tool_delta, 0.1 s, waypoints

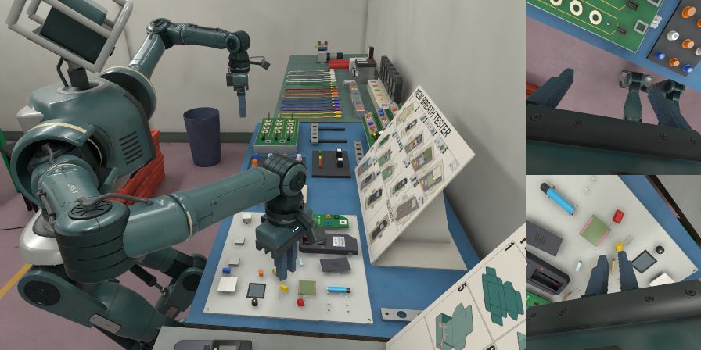R 21 520 557, 0 100 0, -67 0 -74, 16. L -86 421 1221, 0 100 0, 6 0 -100, 110. Base. Camera 567, -2 49 87, 100 5 0

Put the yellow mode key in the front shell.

R508509504500500503500 L500501500 B499500500
